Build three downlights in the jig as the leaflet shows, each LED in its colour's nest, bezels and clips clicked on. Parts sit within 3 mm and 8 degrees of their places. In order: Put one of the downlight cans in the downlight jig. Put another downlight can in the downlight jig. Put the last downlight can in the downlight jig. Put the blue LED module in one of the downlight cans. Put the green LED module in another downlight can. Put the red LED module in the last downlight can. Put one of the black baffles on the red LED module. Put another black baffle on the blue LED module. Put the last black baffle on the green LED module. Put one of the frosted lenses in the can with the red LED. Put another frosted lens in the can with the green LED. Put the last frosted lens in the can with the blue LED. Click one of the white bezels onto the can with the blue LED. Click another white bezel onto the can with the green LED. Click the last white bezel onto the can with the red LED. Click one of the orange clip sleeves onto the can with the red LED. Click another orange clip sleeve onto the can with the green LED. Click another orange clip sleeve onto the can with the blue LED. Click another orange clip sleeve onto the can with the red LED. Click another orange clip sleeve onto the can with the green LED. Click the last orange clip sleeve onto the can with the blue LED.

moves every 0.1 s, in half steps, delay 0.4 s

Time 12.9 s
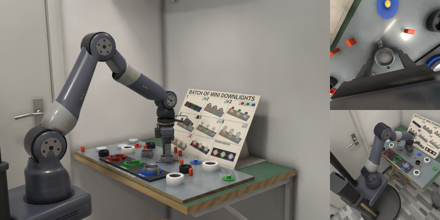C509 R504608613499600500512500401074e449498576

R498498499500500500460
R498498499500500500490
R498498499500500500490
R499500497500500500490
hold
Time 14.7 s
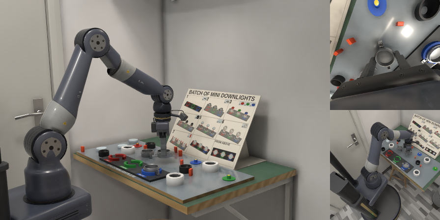C509 R497601610500600500487500401057e439492570

R432506469500556500500
R454510477500538500500
R477508487499520502500
hold
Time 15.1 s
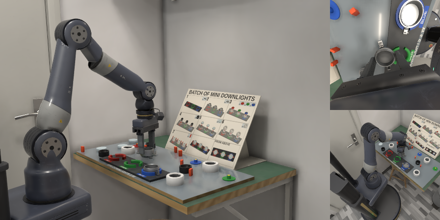C509 R480598602500600500437500423057e426487562

R500500500
hold
hold
hold
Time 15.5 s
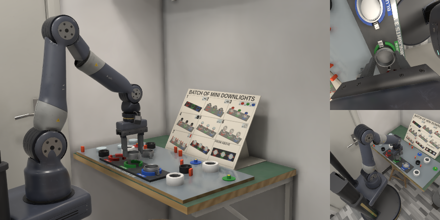C509 R472600598500600500420500440057e422485560

hold
R503500499
hold
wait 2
R498508499
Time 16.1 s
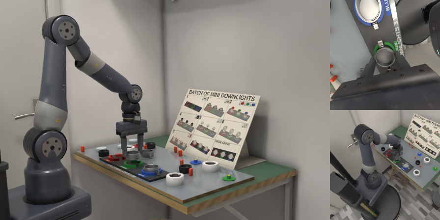C509 R472600598500600499420499440057e422485560

R498518499
R500520500
R500516500
R498512499
R500510500
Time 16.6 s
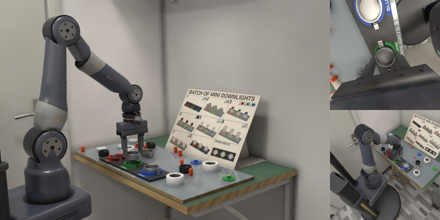C509 R472601598500600499420499440057e424486561

R500508500
R500508500
hold
R501502498
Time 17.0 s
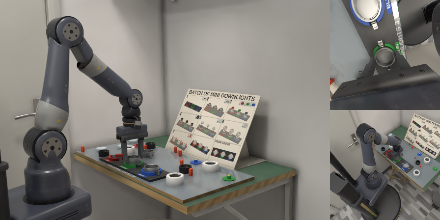C509 R472605599500600499420499440057e426486562

hold
hold
R498498499503500499512
hold
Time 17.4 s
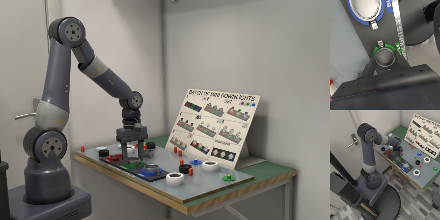C509 R472606599500600499420499440057e426487563

R500500500500500500500
hold
R500496500
R500478500
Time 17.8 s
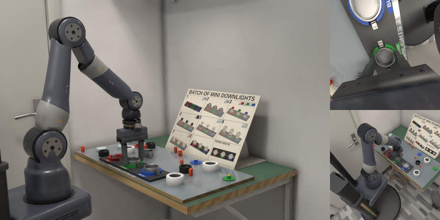C509 R472606599500600501420500440067e426487562

R503462506500502500505
R513460535500508500500
R521472566500514500500
R529486592500518500500
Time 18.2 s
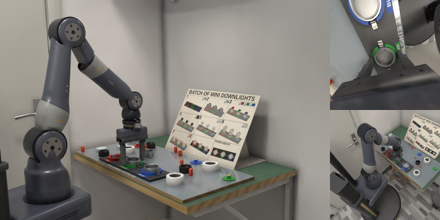C509 R472605599500600500420500440069e425486562

R535496606500522500500
R536500609500524500500
R533502602500522500500
R525510578503516499500
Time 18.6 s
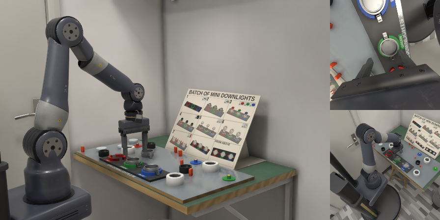C509 R475598609500600500416500446074e427488566

R515518547503510499500
R505512519
R502504505
hold
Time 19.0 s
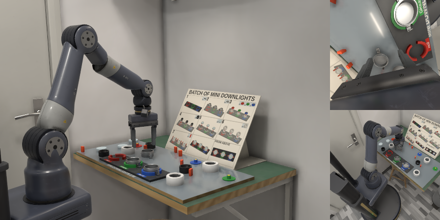C509 R482598631500600499408500461074e436495580

hold
hold
hold
R499498497
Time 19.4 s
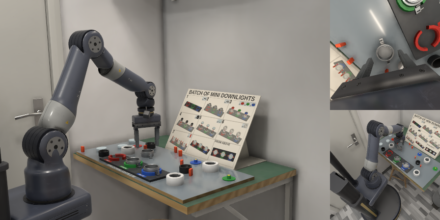C509 R484601636500600500407500464074e437496582

R500498496
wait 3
R498514499
R498530499
R498534499
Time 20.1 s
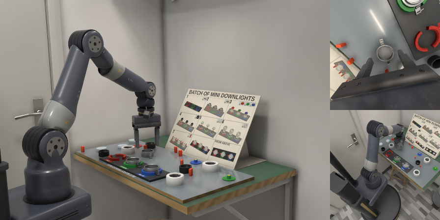C509 R484601635500600500407500464074e437496582

R500526500
R498516499
hold
hold
R501498498500500500460
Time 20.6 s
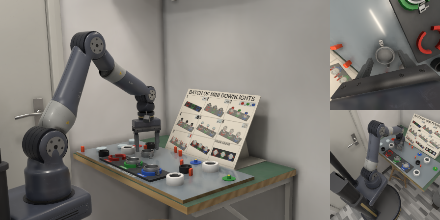C509 R484607635500600500407500464074e439498585

R501498498500500500460
R499500497500500500460
R499498497500500500460
R499498497500500500460
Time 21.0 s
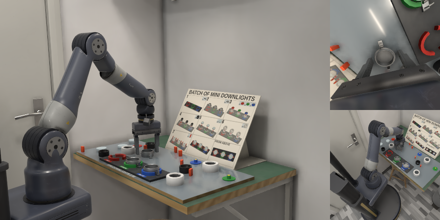C509 R484608636500600500407500463074e440498585

R500498500500500500490
R500500500500500500490
R498500499500500500490
R499498497
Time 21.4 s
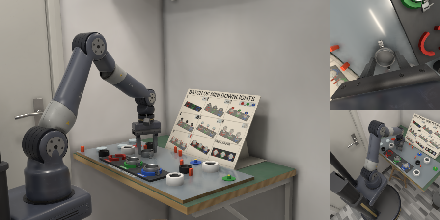C509 R484608635500600500407500464057e440498585

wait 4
R491476495500496500500
R478454490500492500500
R446450475500484500500
R412460461500476500500
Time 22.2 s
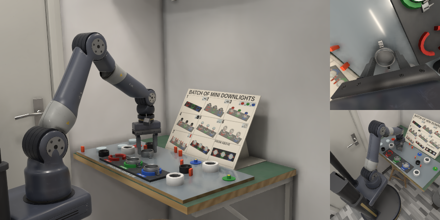C509 R484608635500600500407500464057e440498585

R394476453500472500500
R396492452500474500500
R420504463499480502500
R447510475499488502500
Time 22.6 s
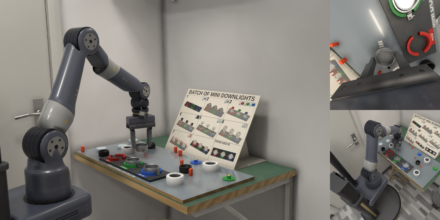C509 R472599631500600500412500453057e430491577

R473508487
hold
hold
hold
